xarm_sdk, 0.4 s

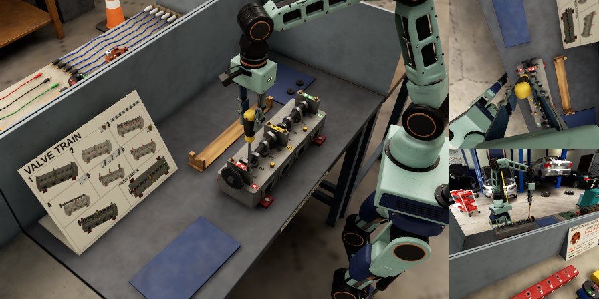R 462 177 346, -2 1 -100, 94 -33 -2, 32. Base. Camera 227 1024 1140, 24 -65 -72, -94 -34 0
arm.set_servo_cartesian([462.0, 176.9, 346.5, -179.1, -0.1, 70.9])
arm.set_gripper_position(194)
base.move(0.0, 0.0, 0.0)

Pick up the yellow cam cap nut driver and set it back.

arm.set_servo_cartesian([461.7, 177.8, 347.5, -179.4, 0.3, 64.4])
arm.set_gripper_position(134)
